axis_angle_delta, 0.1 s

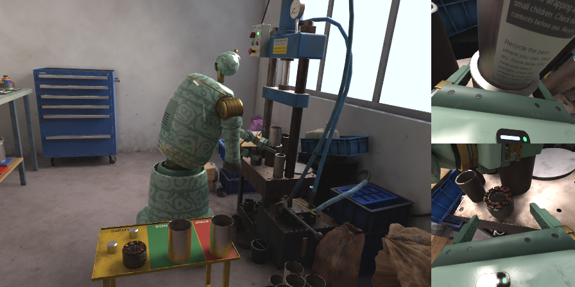R 525 107 520, 84 21 -50, 25 -97 1, 110. L 703 85 567, 71 -64 -31, -67 -74 0, 106. Base. Camera -425 -1518 1141, 38 88 -28, 93 -38 5

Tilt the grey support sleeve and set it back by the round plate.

right position: 0.2 1.2 -0.2; rotation: -0.03 0.37 -0.93 1.4; gripper: 11.0
left position: 0.3 0.4 -0.1; rotation: 0.23 0.37 0.90 0.9; gripper: 11.0
base: 0.0 0.0 0.0
